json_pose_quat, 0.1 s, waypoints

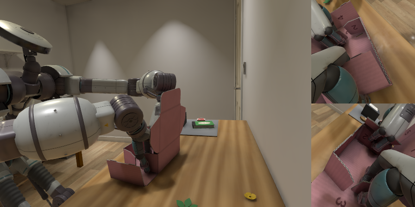R 784 -129 25, 5 1 -100, 16 99 2, 0, tips 21 47 152, 31 66 154, 5 68 153. L 779 65 58, 2 41 -91, 4 91 41, 6, tips 20 -34 152, 31 -56 152, 7 -65 151. Base. Camera 1033 -728 351, -32 93 -16, 95 32 -6
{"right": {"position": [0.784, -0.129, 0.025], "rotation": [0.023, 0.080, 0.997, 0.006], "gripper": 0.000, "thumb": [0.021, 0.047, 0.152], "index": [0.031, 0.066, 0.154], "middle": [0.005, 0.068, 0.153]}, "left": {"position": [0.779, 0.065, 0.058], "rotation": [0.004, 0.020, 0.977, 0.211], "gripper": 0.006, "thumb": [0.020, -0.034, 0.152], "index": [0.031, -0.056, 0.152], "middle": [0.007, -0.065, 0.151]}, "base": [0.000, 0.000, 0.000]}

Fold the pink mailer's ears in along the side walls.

{"right": {"position": [0.785, -0.130, 0.023], "rotation": [0.020, 0.084, 0.996, 0.006], "thumb": [0.021, 0.048, 0.152], "middle": [0.005, 0.069, 0.153]}, "left": {"position": [0.779, 0.064, 0.057], "rotation": [0.002, 0.022, 0.976, 0.216], "gripper": 0.000, "thumb": [0.025, -0.067, 0.142], "index": [0.028, -0.038, 0.144], "middle": [0.007, -0.063, 0.150]}}
